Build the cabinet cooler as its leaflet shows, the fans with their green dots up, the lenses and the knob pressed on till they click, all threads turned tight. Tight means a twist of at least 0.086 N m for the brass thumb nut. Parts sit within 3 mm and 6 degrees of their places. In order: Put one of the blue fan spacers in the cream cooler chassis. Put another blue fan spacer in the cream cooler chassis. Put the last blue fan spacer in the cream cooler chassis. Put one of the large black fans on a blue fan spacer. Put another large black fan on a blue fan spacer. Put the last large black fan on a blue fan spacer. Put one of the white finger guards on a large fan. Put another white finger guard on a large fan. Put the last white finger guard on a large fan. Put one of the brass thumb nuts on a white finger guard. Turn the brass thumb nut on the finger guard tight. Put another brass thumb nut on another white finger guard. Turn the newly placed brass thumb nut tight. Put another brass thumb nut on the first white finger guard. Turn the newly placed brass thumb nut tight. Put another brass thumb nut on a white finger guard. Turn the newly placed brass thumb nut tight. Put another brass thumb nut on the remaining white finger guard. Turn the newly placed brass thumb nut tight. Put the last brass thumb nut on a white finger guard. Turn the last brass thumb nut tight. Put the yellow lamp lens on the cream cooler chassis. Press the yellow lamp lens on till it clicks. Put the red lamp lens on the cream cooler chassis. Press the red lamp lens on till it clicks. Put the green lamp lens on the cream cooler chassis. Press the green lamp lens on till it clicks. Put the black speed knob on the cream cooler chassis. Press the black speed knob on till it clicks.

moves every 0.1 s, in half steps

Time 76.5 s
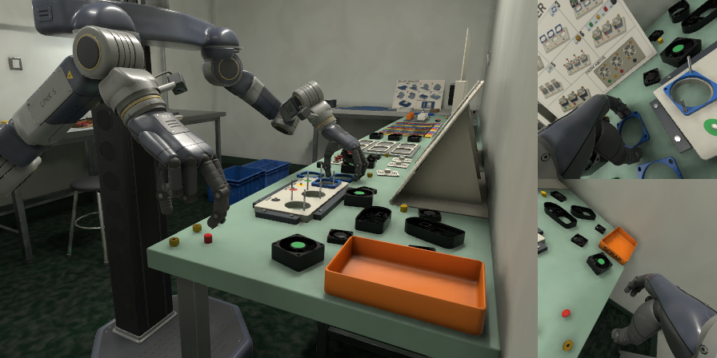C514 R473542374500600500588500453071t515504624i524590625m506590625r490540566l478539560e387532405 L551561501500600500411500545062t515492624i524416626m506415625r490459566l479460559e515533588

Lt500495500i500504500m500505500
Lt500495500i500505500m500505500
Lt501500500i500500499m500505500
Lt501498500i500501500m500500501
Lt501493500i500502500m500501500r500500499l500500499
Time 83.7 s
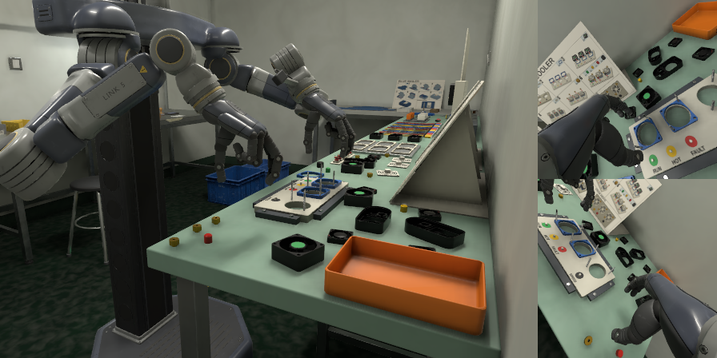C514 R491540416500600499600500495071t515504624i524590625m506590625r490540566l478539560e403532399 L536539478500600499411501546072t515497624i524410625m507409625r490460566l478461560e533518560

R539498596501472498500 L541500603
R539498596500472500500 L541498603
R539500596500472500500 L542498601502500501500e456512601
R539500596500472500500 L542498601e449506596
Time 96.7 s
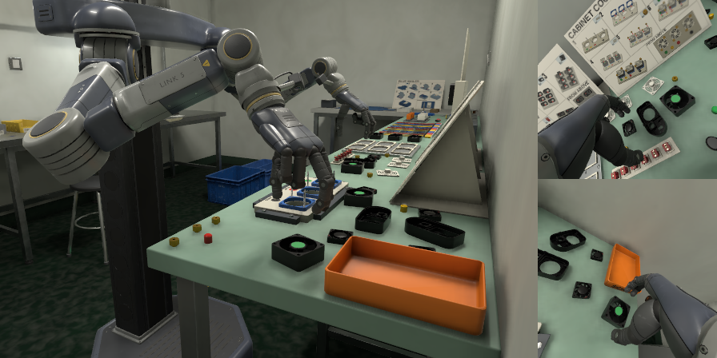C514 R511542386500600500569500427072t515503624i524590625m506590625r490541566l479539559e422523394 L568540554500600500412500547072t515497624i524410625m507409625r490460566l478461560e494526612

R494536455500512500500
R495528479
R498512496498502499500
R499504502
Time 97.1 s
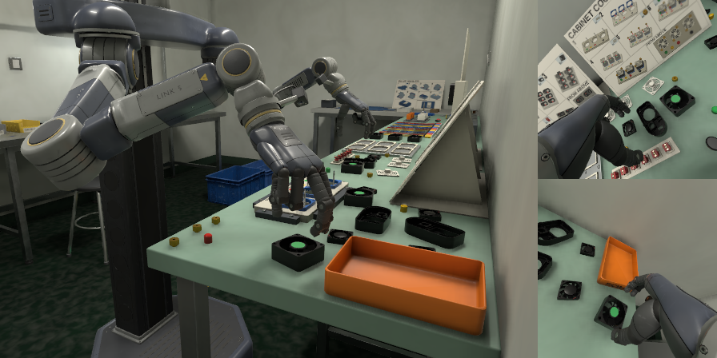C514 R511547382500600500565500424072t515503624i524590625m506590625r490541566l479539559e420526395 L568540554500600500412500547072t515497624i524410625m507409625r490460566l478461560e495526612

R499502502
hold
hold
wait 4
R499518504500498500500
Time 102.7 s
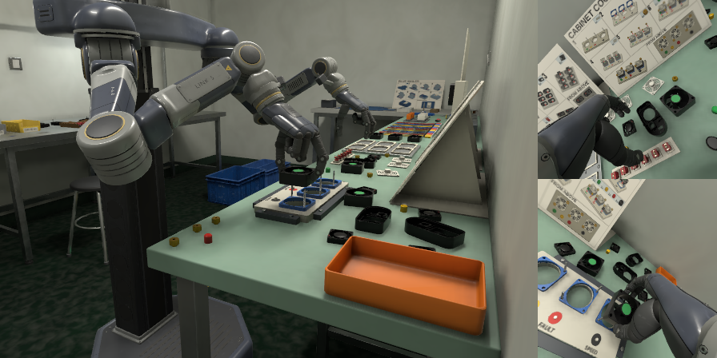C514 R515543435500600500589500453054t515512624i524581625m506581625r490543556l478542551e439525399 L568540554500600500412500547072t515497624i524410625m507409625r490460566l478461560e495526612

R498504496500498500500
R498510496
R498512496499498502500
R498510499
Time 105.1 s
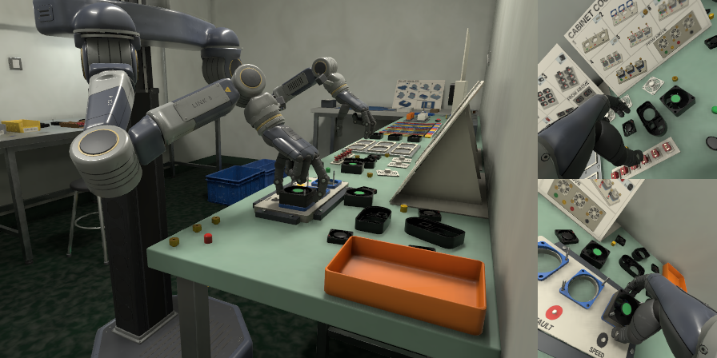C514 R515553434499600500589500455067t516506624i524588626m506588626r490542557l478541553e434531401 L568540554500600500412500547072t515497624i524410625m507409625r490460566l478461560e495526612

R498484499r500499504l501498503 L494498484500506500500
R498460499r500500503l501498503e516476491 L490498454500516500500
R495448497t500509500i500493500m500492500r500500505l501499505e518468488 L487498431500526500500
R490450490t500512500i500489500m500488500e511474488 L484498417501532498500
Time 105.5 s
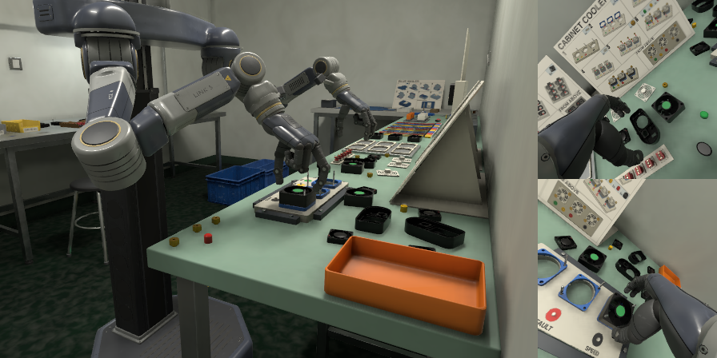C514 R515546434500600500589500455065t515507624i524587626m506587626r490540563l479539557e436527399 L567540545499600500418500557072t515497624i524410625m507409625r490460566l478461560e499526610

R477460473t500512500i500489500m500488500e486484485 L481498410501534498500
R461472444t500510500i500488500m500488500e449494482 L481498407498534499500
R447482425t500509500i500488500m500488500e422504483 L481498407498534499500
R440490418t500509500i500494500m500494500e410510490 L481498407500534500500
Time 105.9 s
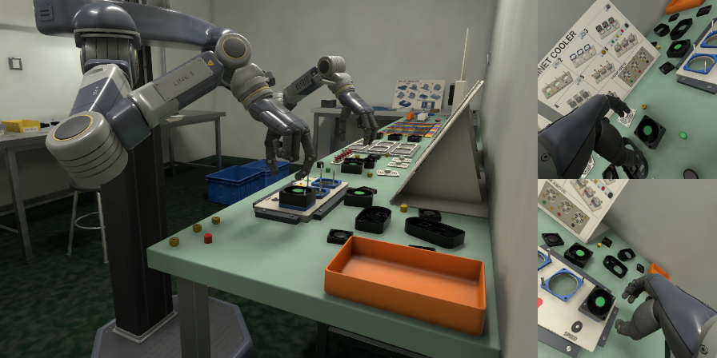C514 R507540423500600500589500455035t515521625i524571626m506571626r490540566l479539560e426525396 L563540525500600500436500577072t515497624i524410625m507409625r490460566l478461560e509524603

R437494414500502500500t500499500e407512498 L481498410500534500500
R437496414t500505499i499495499m500496499l500500499e409514506 L481498410498534499500
R439496415t500503500i500497500m500498500l500500499e417512512 L482498408498534499500
R437496414t500507499i499496499m500497499e422510515 L481498410500534500500
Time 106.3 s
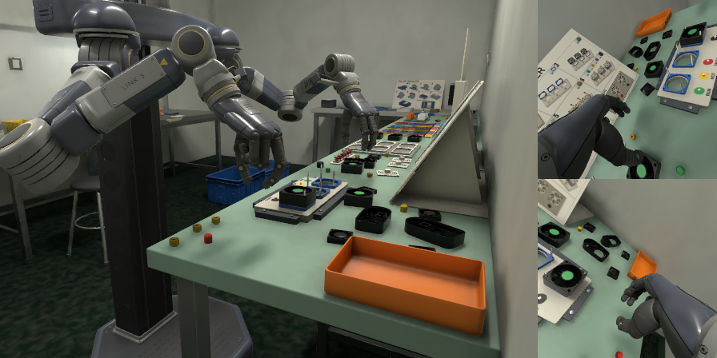C514 R494539404500600500589500454024t515526624i524565625m506566625r490540566l479539559e406528397 L559540504500600500458500591072t515497624i524410625m507409625r490460566l478461560e520521592

R437496414t501513497i499494499m500494498r500500497l500501498e428506517 L481498410500534500500
R439496415t499500500i500501500m500501500r500500501l500500501e437504518 L484498409498534499500
R439496415t500497501m500502501r500500501e446502519 L483498411498534499500
R438496417i501504501l500500501e454500517 L483498411498534499500
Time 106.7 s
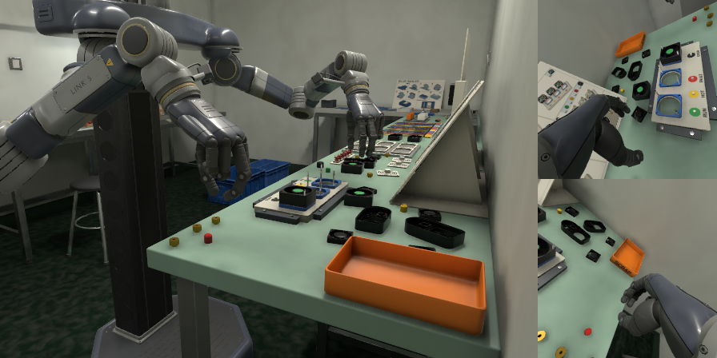C514 R481538385500600500589500454019t515530624i523565625m506565625r490540566l478539559e392529401 L556540484500600500484500599072t515497624i524410625m507409625r490460566l478461560e530517577

R448502431500502500500e467500514 L481498410497534501500
R463510451t500499500 L481498410500534500500
R479510471 L483502411500534500500
L484510414498534499500
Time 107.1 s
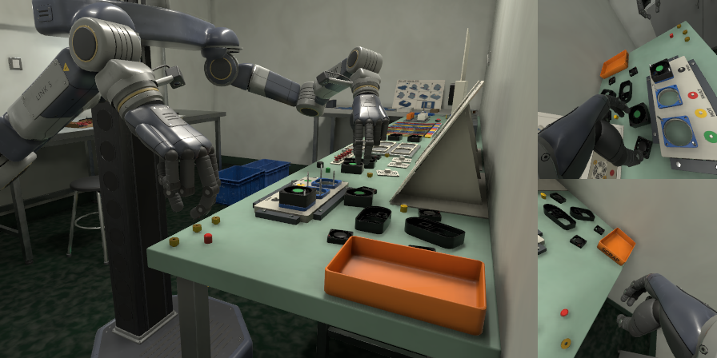C514 R472540373500600500588500453023t515528624i524566626m506566625r490540566l478539559e386530404 L552540463500600501510500599072t515497624i524410625m507409625r490460566l478461560e535514558

R497498501 L485522427498532499500
L490532447498526499500
L494530469498518499500m500501500
L497520491497510501500e497502486
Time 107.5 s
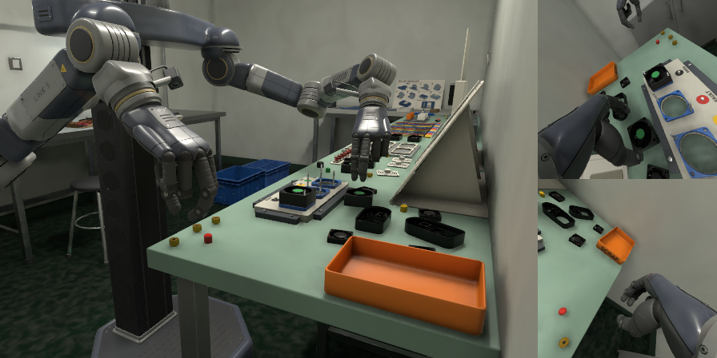C514 R472540372500600500588500453023t515528624i524566626m506566625r490540566l478539559e386530404 L550546450500600500530500595072t515497624i524410625m507409625r490460566l478461560e534514544

L499508502
hold
L498500503500500500500
hold
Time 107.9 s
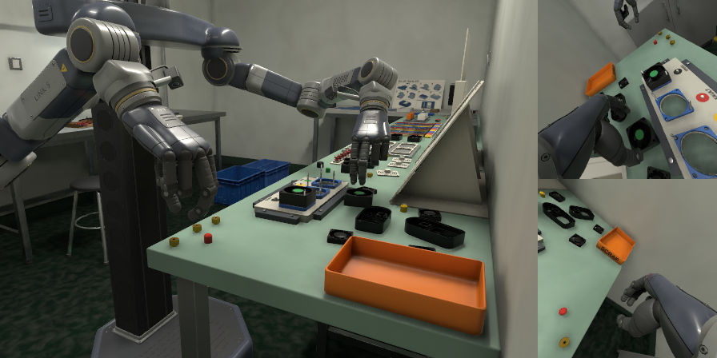C514 R472540372500600500588500453023t515528624i524566626m506566625r490540566l478539559e386530404 L550548450500600500532501595072t515497624i524410625m507410625r490460566l478461560e534513544

hold
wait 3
R501498503 L501498506
L500498507
hold
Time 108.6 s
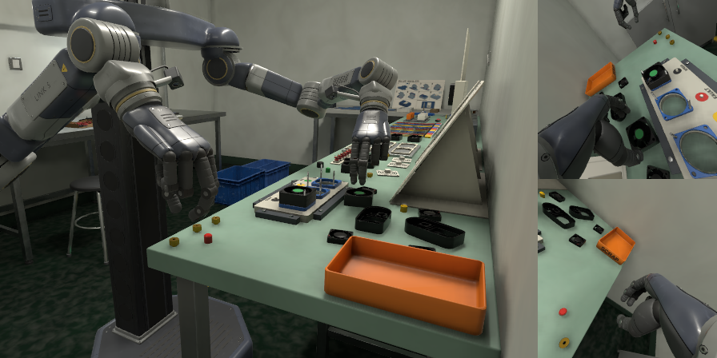C514 R472540372500600500588500453023t515528624i524566626m506566625r490540566l478539559e386530404 L550548450500600500532500595072t515497624i524410625m507410625r490460566l478461560e534514544

R499496504
L499500502
L499502502
L501518503
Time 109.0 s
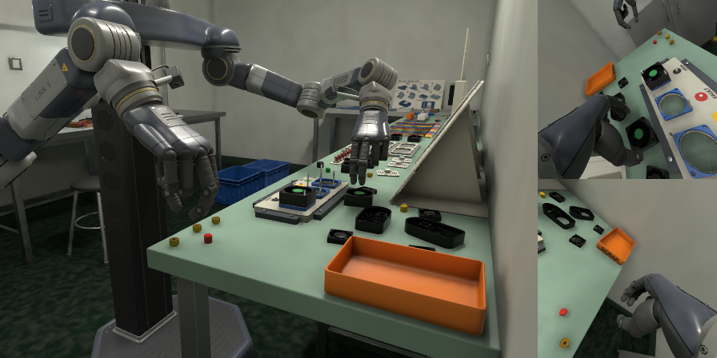C514 R472540373500600500588500453023t515528624i524566626m506566625r490540566l478539559e386530404 L550548450500600500532500595072t515497624i524410625m507410625r490460566l478461560e534514544

L501534503501498498500
L501540503
L499538502
L499530502
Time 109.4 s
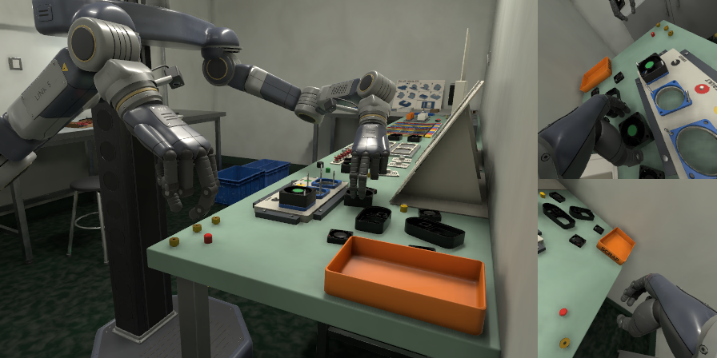C514 R472540373500600500588500453023t515528624i524566626m506566625r490540566l478539559e386530404 L550556450500600500531500595072t515497624i524410625m507410625r490460566l478461560e533518544

L499520502
L501508503
hold
hold
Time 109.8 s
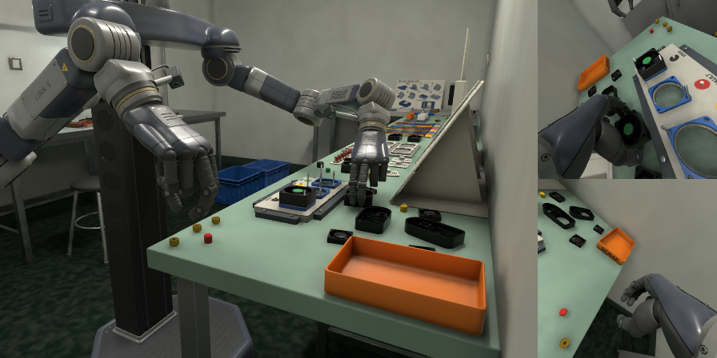C514 R472540373500600500588500453023t515528624i524566626m506566625r490540566l478539559e386530404 L550559450500600500531500595072t515497624i524410625m507410625r490460566l478461560e532519544

Lt500494500i500505500m500505500
hold
Lt500494500i500505500m500505500
Lt500495500i500505500m500505500
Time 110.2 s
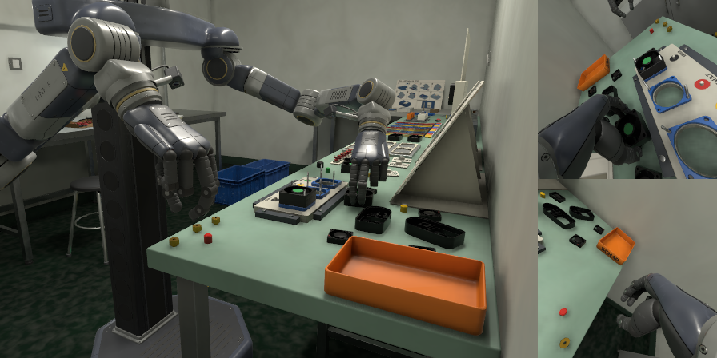C514 R472540373500600500588500453023t515528624i524566626m506566625r490540566l478539559e386530404 L550559450500600500531500595061t515491624i524415625m507415625r490460566l478461560e532519544

Lt500495500i500505500m500505500
Lt500495500i500505500m500505500
Lt500497500i500501500m500501500
Lt501488499i499504499m500504499r500500498l501500498
Lt501480498i499508499m499508498r500500497
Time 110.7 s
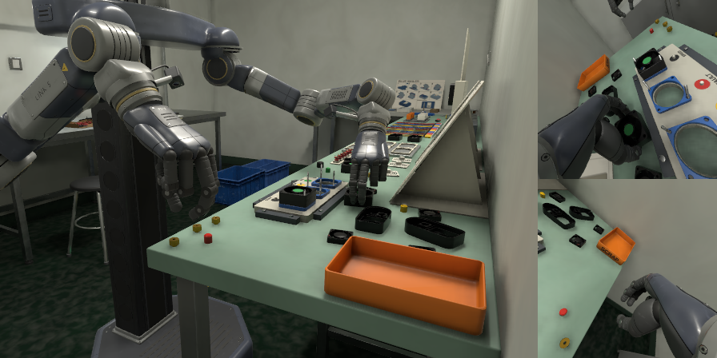C514 R472540373500600500588500453023t515528624i524566626m506566625r490540566l478539559e386530404 L550559450500600500531500595056t515489624i524417625m507417625r490460565l479461559e532519544

Lt501477497i499510499m499510498l501500497
Lt501477497i499512499m500512498r500500497l501500497
Lm500512498r500500497
Ll501500498
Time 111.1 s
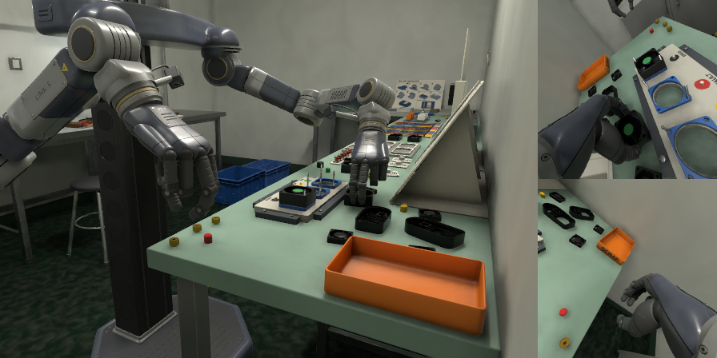C514 R472540373500600500588500453023t515528624i524566626m506566625r490540566l478539559e386530404 L550559450500600500531500595055t515488624i524418625m506418625r490460561l479461555e532519544

Lr500500497l500500498
hold
L498486503r500499497l500500498
L498460503
L499444502500498500500l500499498e511470498
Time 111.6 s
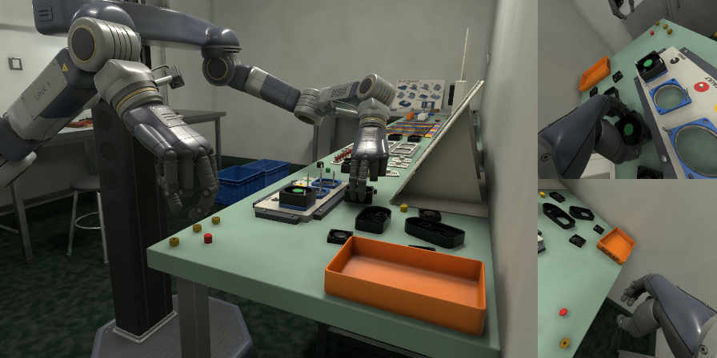C514 R472540373500600500588500453023t515528624i524566626m506566625r490540566l478539559e386530404 L550555451501600500531500595055t515488624i524418625m506418625r490460558l479461553e533518544

R499498502 L499448502500490500500e511472502
L499458502500480500500r500499499e508480510
L499462502499472502500
L498464506500466500500r500499499l500499499
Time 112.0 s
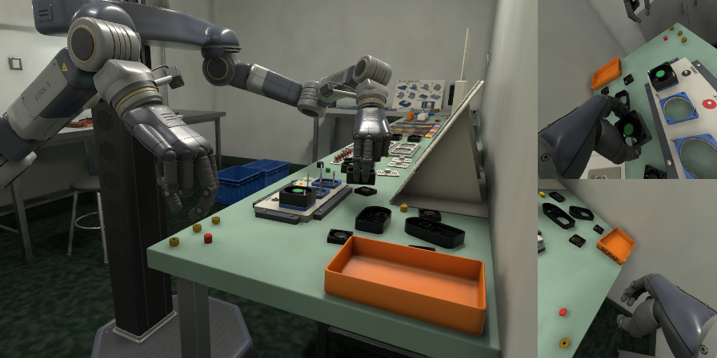C514 R472540373500600500588500453023t515528624i524566626m506566625r490540566l478539559e386530404 L550545450500600500518500598055t515488624i524418625m506418625r490459557l479460552e535513547

L494466508500462500500
L490470515500462500500
L486478524500464500500r499498499l500499500
L483486529500464500500
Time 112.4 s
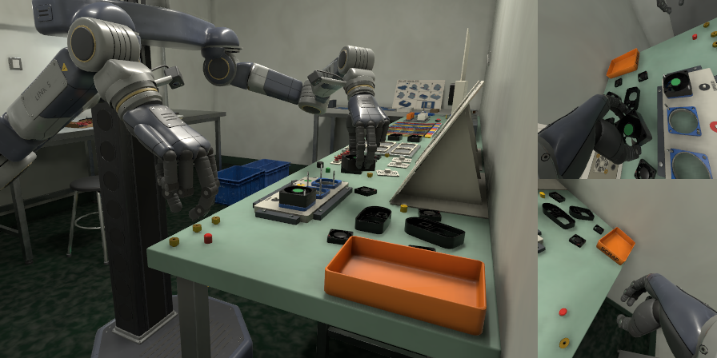C514 R472540373500600500588500453023t515528624i524566626m506566625r490540566l478539559e386530404 L549540453500600500492500600055t515488624i524418625m506418625r490458556l478459551e535511552

L481492531500462500500e502496533
L480496533500462500500e501494530
L481496531500464500500
L480498530500464500500
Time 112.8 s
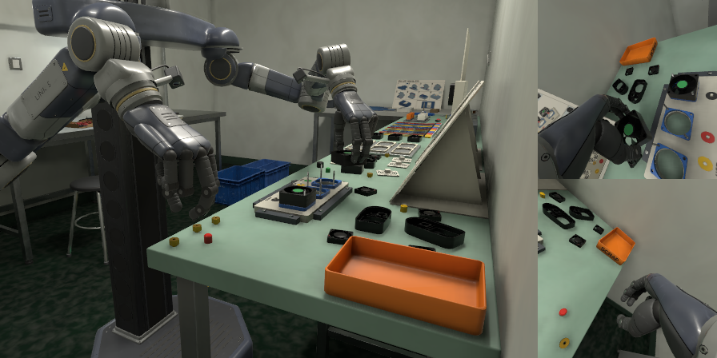C514 R472540373500600500588500453023t515528624i524566626m506566625r490540566l478539559e386530403 L545538460500600500461500592055t515488624i524418625m506418625r490457556l478458551e535511559

L479498531500462500500
L480500533500462500500
L481500531500464500500
L480502530500464500500
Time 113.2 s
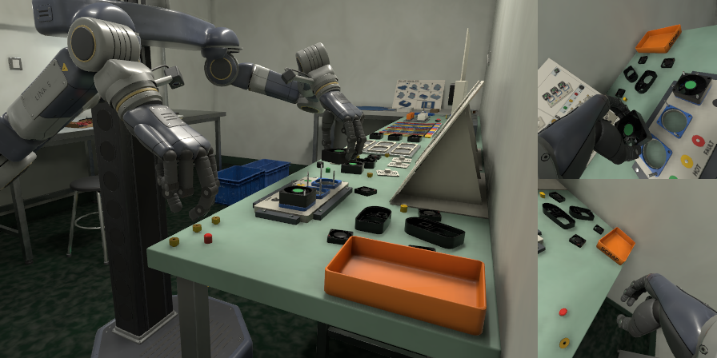C514 R472540373500600500588500453023t515528624i524566626m506566625r490540566l478539559e386530403 L540538466501600500437500578055t515488624i524418625m506418625r490457556l478458551e535512561

L480504530500464500500e501498498
L481510528502464501500e502498494
L484516528502462501500e500506490
L487516520500468500500e499508487
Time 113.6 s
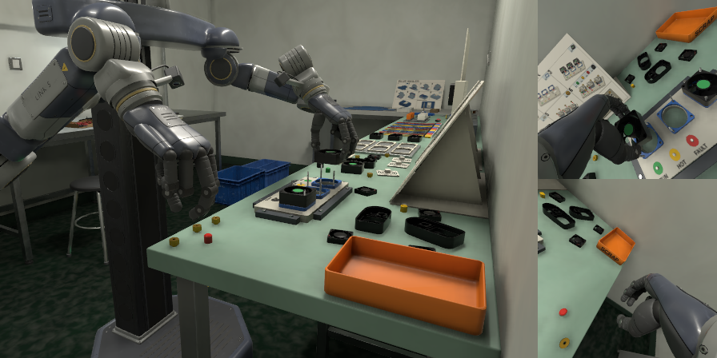C514 R472540373500600500588500453023t515528624i524566626m506566625r490540566l478539559e386530403 L536541472500600500417500556055t515488624i524418625m506418625r490457556l478458551e535513560

L493512510500480500500
L498508503500490500500
hold
L499500502502498501500
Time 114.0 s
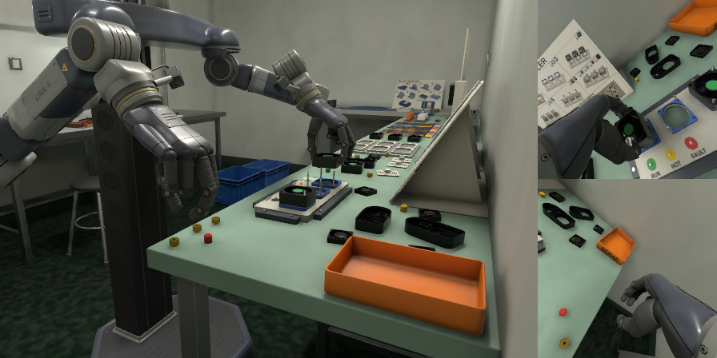C514 R472540373500600500588500453023t515528624i524566626m506566625r490540566l478539559e386530403 L536543473500600500412500548055t515488624i524418625m506418625r490457556l478458551e535514559

hold
hold
Lt500477496
hold
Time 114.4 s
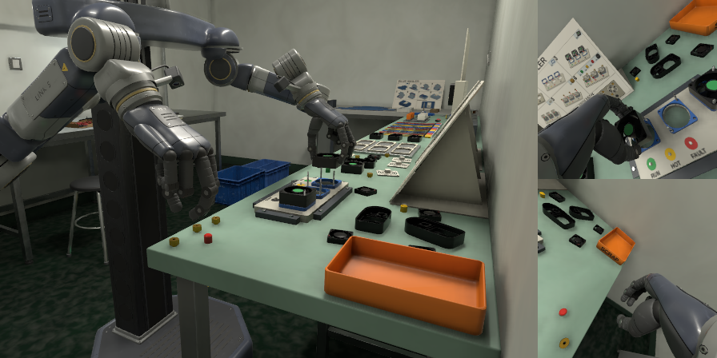C514 R472540373500600500588500453023t515528624i524566626m506566625r490540566l478539559e386530403 L536543473500600501412499547054t515488624i524418625m506418625r490457556l478458551e535513558

hold
L501504503498500499500
L499510502
L499510502498502499500
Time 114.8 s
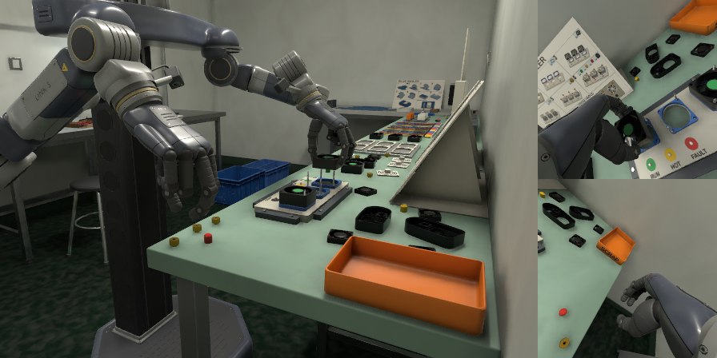C514 R472540373500600500588500453023t515528624i524566626m506566625r490540566l478539559e386530403 L536544473500600500412500547054t514488624i524418625m506418625r490457556l478458551e534514559

L499508502
hold
hold
hold
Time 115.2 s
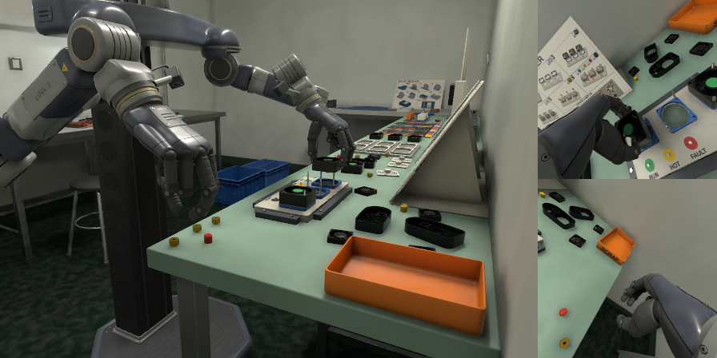C514 R472540373500600500588500453023t515528624i524566626m506566625r490540566l478539559e386530403 L536545473500600500412501548054t514488624i524418625m506418625r490457556l478458551e534515559

L501514503
L501528503
L501530503
L501526503
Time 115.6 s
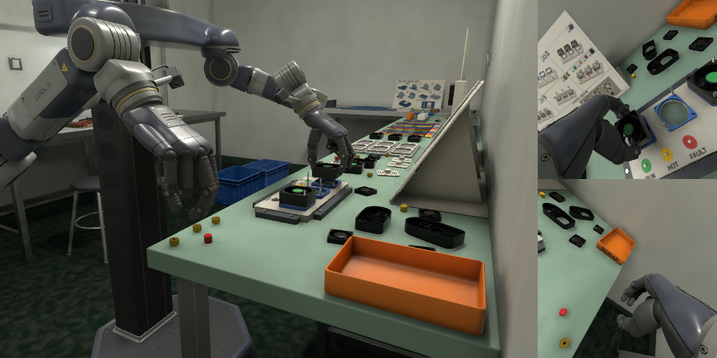C514 R472540373500600500588500453023t515528624i524566626m506566625r490540566l478539559e386530403 L536550473500600500412500548054t514488624i524418625m506418625r490457556l478458551e533518560

L499518502
L499512502
hold
Lt502477496
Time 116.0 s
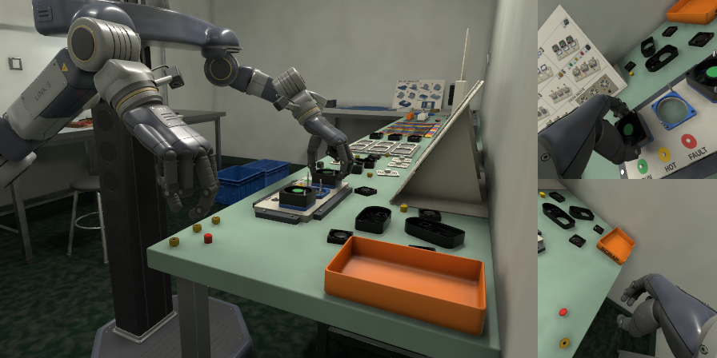C514 R472540373500600500588500453023t515528624i524566626m506566625r490540566l478539559e386530403 L536553473500600500412501548054t514488624i524418625m506418625r490457556l478458551e532520561

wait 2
Lt501488499i500506500m500506499
Lt499500500i500501500m500501500
Lt500502500i500499500m500499500
Lt500503500i500497500m500497500
Lt500503500i500496500m500496500
L498500503t500505500i500495500m500495500r500501502l500501501
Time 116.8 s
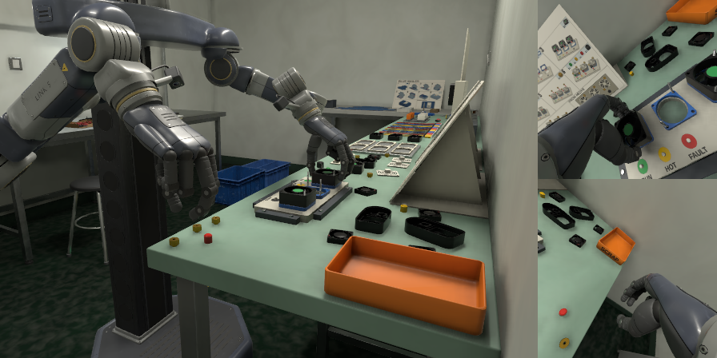C514 R472540373500600500588500453023t515528624i524566626m506566625r490540566l478539559e386530403 L536553473500600500412500548061t514491624i524415625m506415625r490457556l478458551e532520561

Lt500504500i500497500m500497500r501504504l501502505
Lt501502500r500501505l500501503
L501484503r500501503l501501505e505484496
L501460503r500499505l501501504
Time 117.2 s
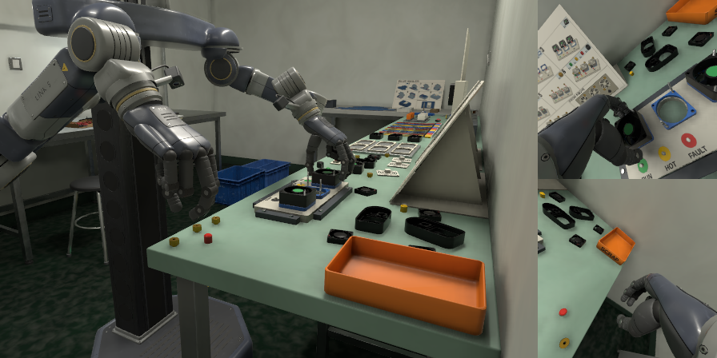C514 R472540373500600500588500453023t515528624i524566626m506566625r490540566l478539559e386530403 L536552473500600500412501548067t515495624i524412625m506412625r490459560l478460555e533518561

L501446506500498500500t500502500i500497500m500497500
L504450512l500501502
L516466533500498500500i500498500m500498500r500500502l500500501
L532482563l500500501e492496565
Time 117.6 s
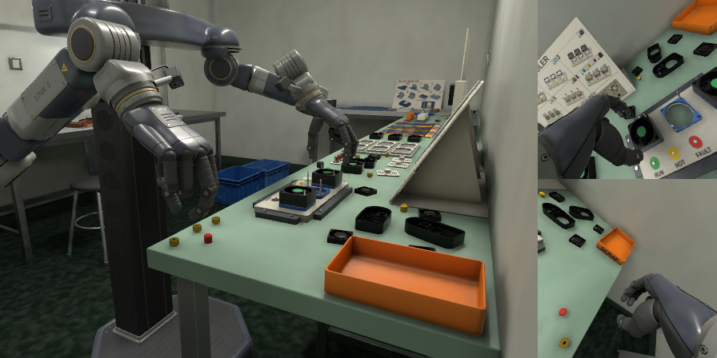C514 R472540372500600500588500453023t515528624i524566626m506566625r490540566l478539559e386530403 L537542477501600500412501547071t515496624i524410625m507410625r490459564l478461559e534514562

L542494584500496500500r500501501e483502590
R499498504 L547504595r500501501e469512600
L549510596500496500500e459516600
L549510596500496500500e452516593
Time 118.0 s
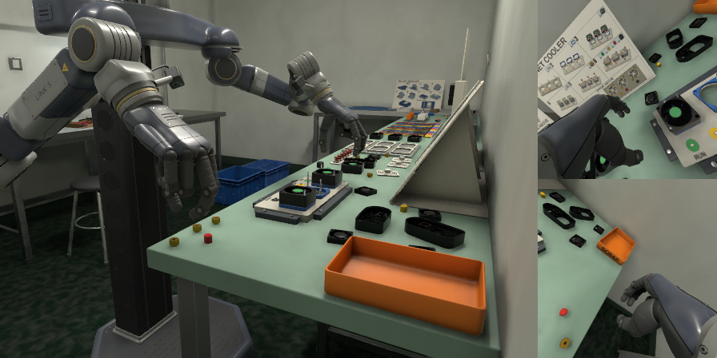C514 R472540373500600500588500453023t515528624i524566626m506566625r490540566l478539559e386530404 L548543496501600500410501544072t515497624i524410625m507410625r490460566l479461559e528516583

L549510596500496500500e446514587
L549510596500496500500e443512577
L544512588500496500500e445512564
L537516574e451512547
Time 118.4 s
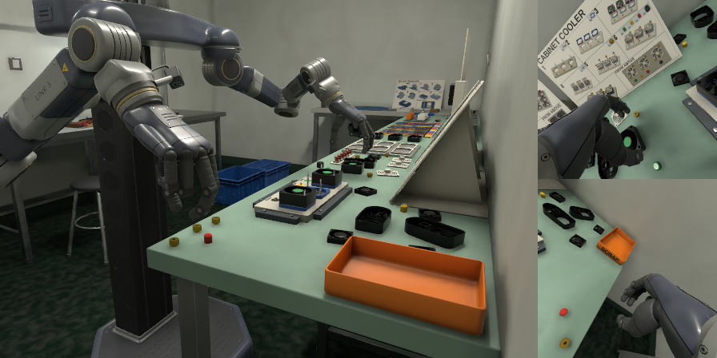C514 R472540373500600500588500453023t515528624i524566626m506566625r490540566l478539559e386530404 L558545517500600499409501542072t515497624i524410625m507410625r490460566l479461559e515519600

L525514548500498500500
L511510522
hold
L499502502
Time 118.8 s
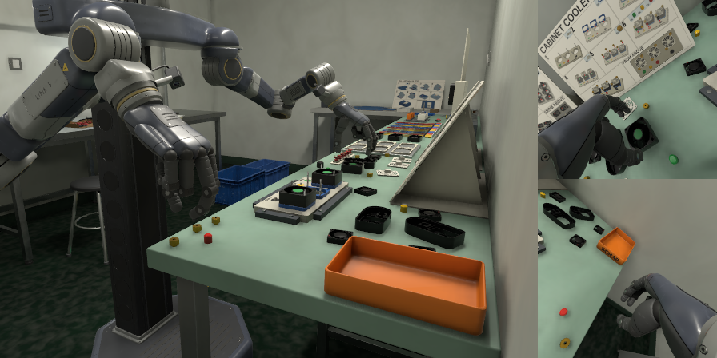C514 R472540373500600500588500453023t515528624i524566626m506566625r490540566l478539559e386530404 L562548523500600499409501541072t515497624i524410625m507410625r490460566l479461559e510521604

hold
hold
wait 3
L498498499
hold
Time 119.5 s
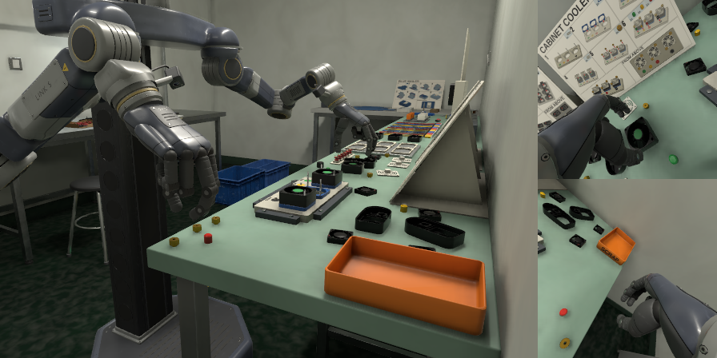C514 R472540373500600500588500453023t515528624i524566626m506566625r490540566l478539559e386530404 L562548523500600499409501541072t515497624i524410625m507410625r490460566l479461559e510521604

hold
hold
L498520503500494500500
L499538504502490501500
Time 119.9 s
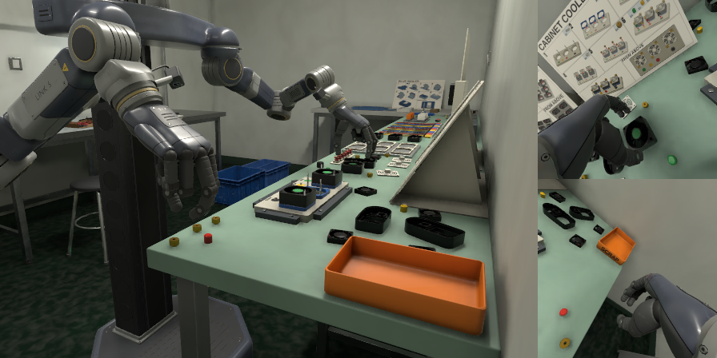C514 R472540373500600500588500453023t515528624i524566626m506566625r490540566l478539559e386530404 L562551523500600500408500538072t515497624i524410625m507410625r490460566l479461559e510522604

L499542504
L499538502
L499528502e492510502
L499518502
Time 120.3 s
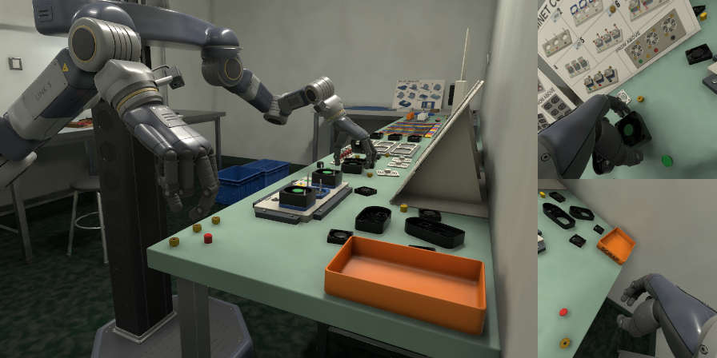C514 R472540373500600500588500453023t515528624i524566626m506566625r490540566l478539559e386530404 L562558523500600500407500537072t515497624i524410625m507410625r490460566l479461559e507526604

hold
hold
hold
L499500502t500494500i500505500m500505500
hold
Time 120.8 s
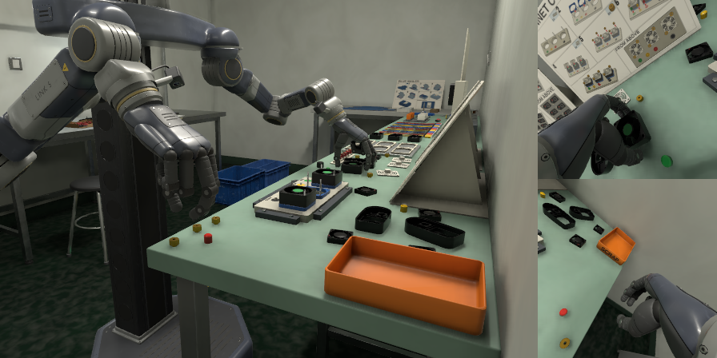C514 R472540373500600500588500453023t515528624i524566626m506566625r490540566l478539559e386530403 L562559523500600500407500537067t515494624i524412625m506412625r490460566l479461559e507526604

Li500505500m500505500
Lt500495500i500505500m500505500
Lt500495500i500505500m500505500
Lt500495500i500505500m500505500
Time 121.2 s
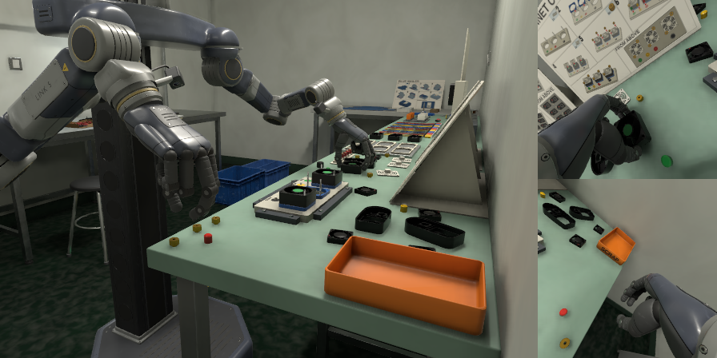C514 R472540373500600500588500453023t515528624i524566626m506566625r490540566l478539559e386530403 L562559523500600500407500537057t515490624i524418625m506417625r490460566l479461559e507526604

Lt500497500i500502500m500501500
Lt501488499i499505500m500505499r500500498l500500498
Lt501479497i499509499m500508498r500500497l501500497
Lt502477497i499510499m500510498
Lt501477497i499512499m499512498r500500497l501499497
Lr500500497
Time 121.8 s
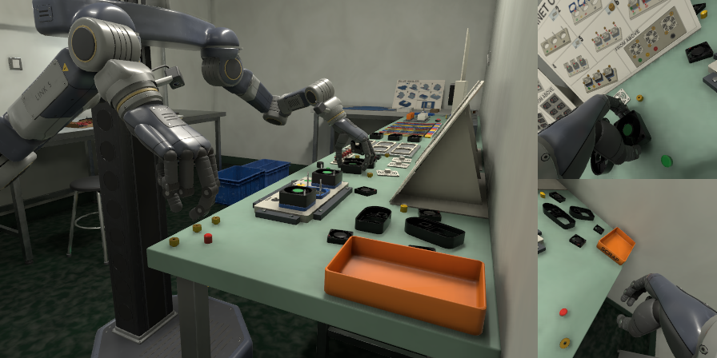C514 R472540373500600500588500453023t515528624i524566626m506566625r490540566l478539559e386530403 L562559523500600500407500537055t515488624i524418625m507418625r490460563l479461556e507526604

Li499512499l500500498
Lr500500497l500500498
hold
L499484502r500499497l500499498
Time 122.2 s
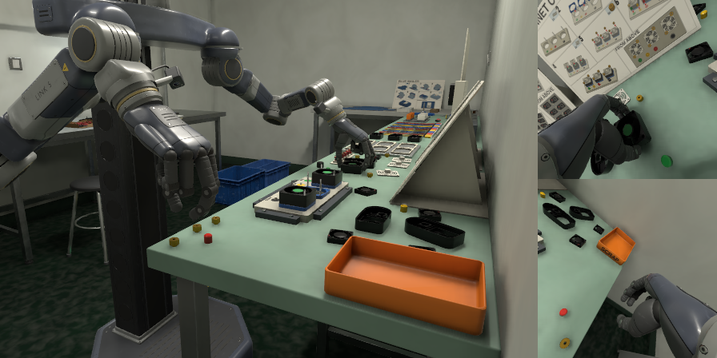C514 R472540373500600500588500453023t515528624i524566626m506566625r490540566l478539559e386530403 L562559523500600500407500537055t515488624i523418625m506418625r491460559l479460553e507526604

L499458502
L495442494
L488442482500502500500r499499499l500499499
L476450460500504500500e543468476
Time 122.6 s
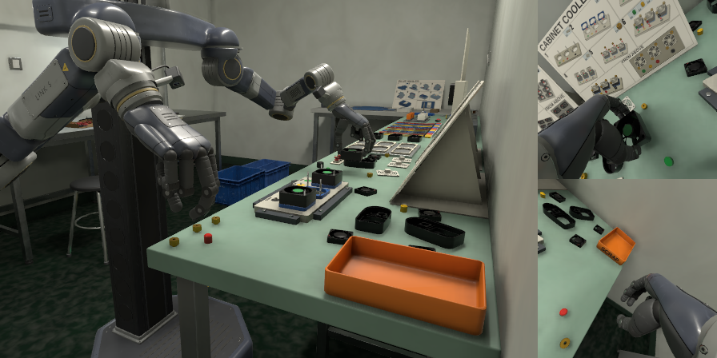C514 R472540373500600500588500453023t515528624i524566626m506566625r490540566l478539559e386530403 L560547520500600500407500538054t515488624i523418625m506418625r490459557l478459552e512522602

L464462435500504500500e554472457
L456476419500504500500r500499499l500499499e557482437
L451486411e557486427
L450488410500504500500e553484418
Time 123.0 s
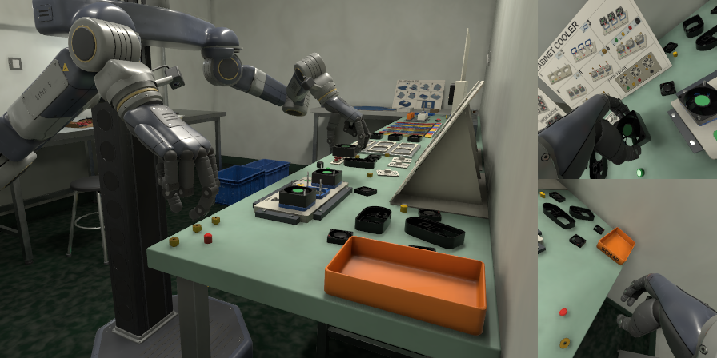C514 R472540373500600500588500453023t515528624i524566626m506566625r490540566l478539559e386530403 L551542502500600500408500540054t515488624i523418625m506418625r490458556l478458551e524517590

L450490410500504500500e548486412
L451492411498504499500e540488409
L451492411498504499500e534486404
L451490411500504500500e527484400
